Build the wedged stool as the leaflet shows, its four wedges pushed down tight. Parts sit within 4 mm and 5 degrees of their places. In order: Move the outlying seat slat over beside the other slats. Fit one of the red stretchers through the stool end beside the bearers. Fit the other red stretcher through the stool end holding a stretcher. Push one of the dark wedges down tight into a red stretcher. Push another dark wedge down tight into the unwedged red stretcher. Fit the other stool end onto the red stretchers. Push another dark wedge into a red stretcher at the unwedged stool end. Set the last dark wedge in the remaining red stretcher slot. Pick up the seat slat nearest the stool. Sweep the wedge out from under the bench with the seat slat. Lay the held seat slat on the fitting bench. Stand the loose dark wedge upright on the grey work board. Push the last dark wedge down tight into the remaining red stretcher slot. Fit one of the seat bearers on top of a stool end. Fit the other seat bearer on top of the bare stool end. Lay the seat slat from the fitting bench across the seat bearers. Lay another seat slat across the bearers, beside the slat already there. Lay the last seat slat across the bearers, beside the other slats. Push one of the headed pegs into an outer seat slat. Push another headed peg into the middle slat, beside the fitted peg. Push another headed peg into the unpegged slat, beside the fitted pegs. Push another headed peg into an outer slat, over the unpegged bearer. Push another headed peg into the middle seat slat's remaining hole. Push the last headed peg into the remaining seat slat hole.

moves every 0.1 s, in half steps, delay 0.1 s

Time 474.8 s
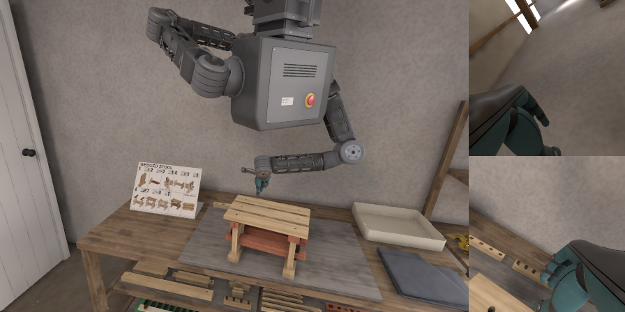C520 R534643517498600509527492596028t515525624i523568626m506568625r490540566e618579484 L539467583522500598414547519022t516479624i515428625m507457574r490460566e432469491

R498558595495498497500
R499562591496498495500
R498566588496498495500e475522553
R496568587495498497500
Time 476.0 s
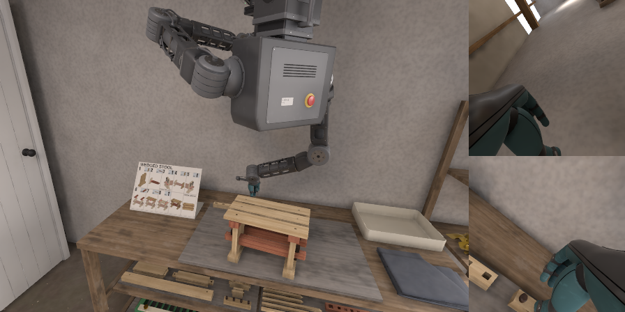C520 R533680568506600499521500598028t515525624i523569626m506568626r490540566e598589512 L539467583522500598414547519022t516479624i515428625m507457574r490460566e432469491

hold
hold
hold
R498520499
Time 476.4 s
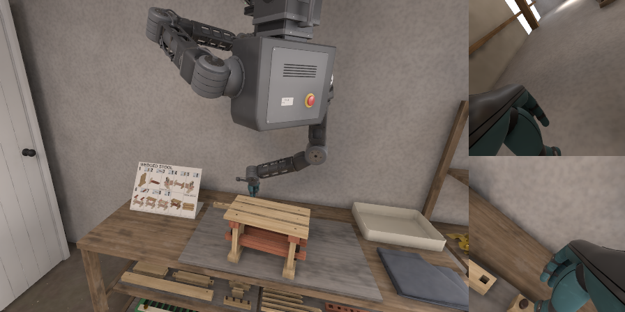C520 R533682569507600499520500598028t515525624i523569626m506568626r490540566e598589513 L539467583522500598414547519022t516479624i515428625m507457574r490460566e432469491

R498540496500502500500
R498548496e471502513
R498542496
R500538500
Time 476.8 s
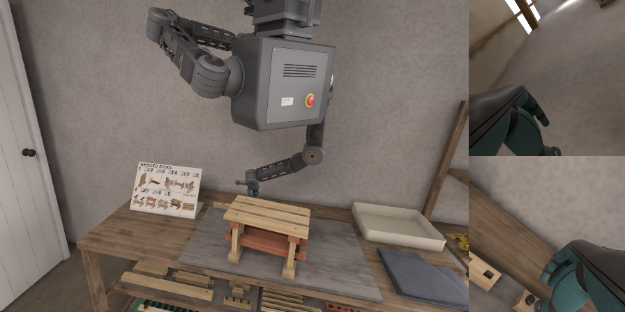C520 R532689568507600499521500598028t515525624i523569626m506568626r490540566e593589515 L539467583522500598414547519022t516479624i515428625m507457574r490460566e432469491

R499534497t500506500i500494500m500494500
R500526500
R502518501i500494500m500494500
R500512500498500499500t500505500i500494500m500494500
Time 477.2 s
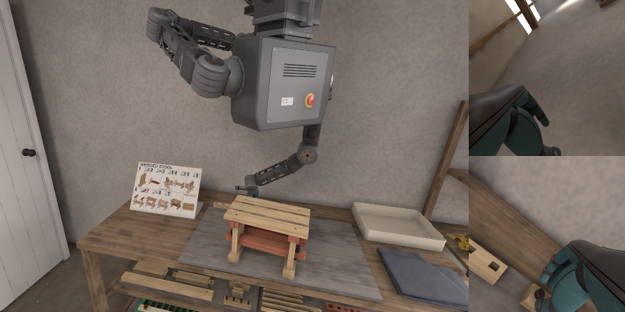C520 R532696568507600499521500598018t515530624i523563626m506563626r490540566e588589516 L539467583522500598414547519022t516479624i515428625m507457574r490460566e432469491

R500506500t500504500i500494500m500494500
Rt500504500i500493500m500494500
R501504498t500500499i500493500m500494500
Rt500502499i500497499m500499499
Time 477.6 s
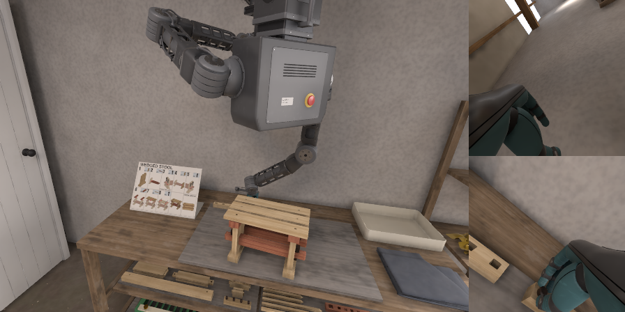C520 R532697569507600499521500598010t515532625i524557627m506556626r490540566e587589516 L539467583522500598414547519022t516479624i515428625m507457574r490460566e432469491

Rt501509498i499496498m500498498r500500499
R499504495t501516496i499495497m499497497r500500497
Rt501517495i498492497m499494497
Rr500500497
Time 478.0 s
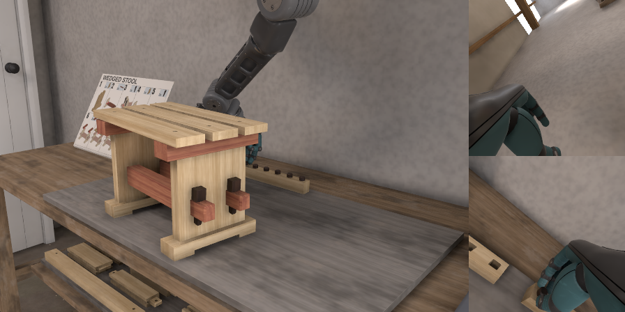C515 R508586560505600495569500572008t515534624i524558626m506556625r490540564e528478487 L522356569570500571437547562022t516479624i515428625m507457574r490460566e382357547

Ri498490496m500495498r500500497
hold
Rr500500497
hold
Rr500501497
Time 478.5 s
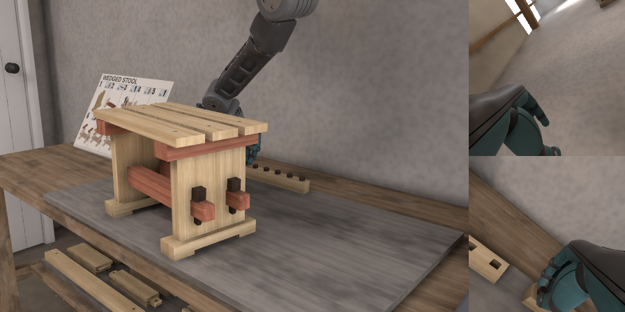C515 R508586560505600495569500572007t516534624i524558626m506555624r490540560e527478487 L522356569570500571437547562022t516479624i515428625m507457574r490460566e382357547

R500496498
R500488498
R500482500i498489496r500501498
R500480500
